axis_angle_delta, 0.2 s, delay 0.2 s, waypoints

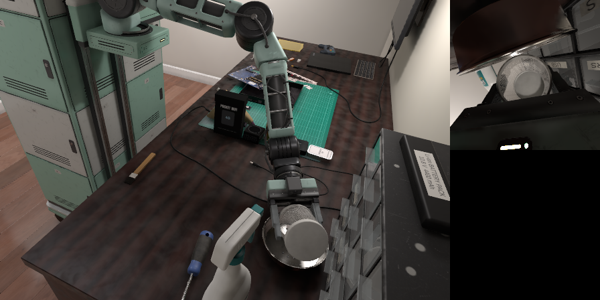R 868 -435 85, 42 -88 -23, 91 41 12, 77. Camera 837 -856 590, -27 74 -62, 92 40 7

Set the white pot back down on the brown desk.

position: -0.4 -0.1 1.0; rotation: 0.87 0.01 -0.49 3.5; gripper: 6.9
